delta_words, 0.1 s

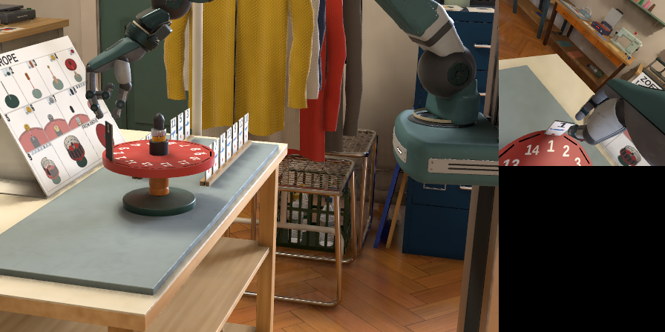R -251 340 1487, 0 99 -15, -100 0 -4, 5, tips 15 33 125, 16 61 126, 6 44 74. Camera 541, 1 28 96, 100 -2 0

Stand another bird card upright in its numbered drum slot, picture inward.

R right 7 up 13 away 44 tipaway 1 cw 3 close 1t500499500i500500500m500500500
